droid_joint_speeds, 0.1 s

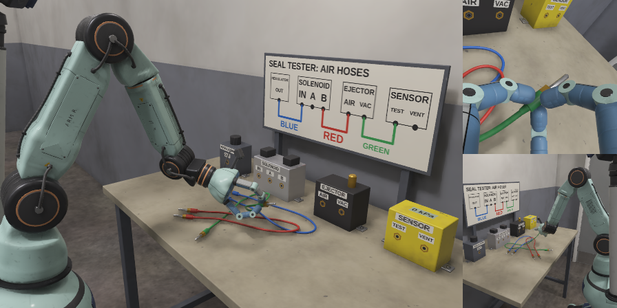R joints 4 14 136 57 -55 75, 446 -207 957, 56 -73 -38, -80 -59 -5, 10, tips 0 -14 133, 8 5 129, -14 7 132. Torso joints 196. Base. Camera -160 -843 1388, 59 75 -32, 79 -62 0

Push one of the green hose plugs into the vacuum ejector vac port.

[0.59, 0.03, -0.01, -1.59, 0.32, 0.66, 1.00, 0.000, 0.000, 0.000, 0.000, 0.000, 0.000, 0.000, 0.000, 0.000, 0.000, 0.000, 0.000, 0.00]
